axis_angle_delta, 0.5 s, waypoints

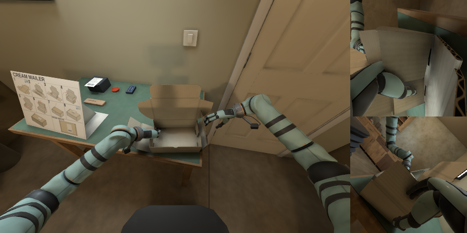R 491 -178 109, 0 42 -91, -1 91 42, 54, tips 13 6 105, 18 73 105, 3 72 105. L 504 107 33, 71 -4 -70, 5 100 0, 0, tips 11 -35 105, 16 -46 105, 3 -45 105. Base. Head 0 40. Camera 149 -1 554, 67 0 -74, 0 -100 0

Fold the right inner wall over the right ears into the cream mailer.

right position: 0.0 5.5 -1.0; rotation: 1.00 0.05 -0.01 2.3; gripper: 5.4; thumb: 0.0 0.0 0.0; index: 0.0 0.0 0.0; middle: 0.0 0.1 0.0
left position: 0.1 0.0 -0.4; rotation: 0.71 0.54 -0.44 0.2; gripper: 0.1; thumb: 0.6 -2.0 -0.9; index: 0.1 1.3 -0.6; middle: 0.1 0.5 -0.3
base: 0.0 -0.1 0.0
head: 0.2 0.2
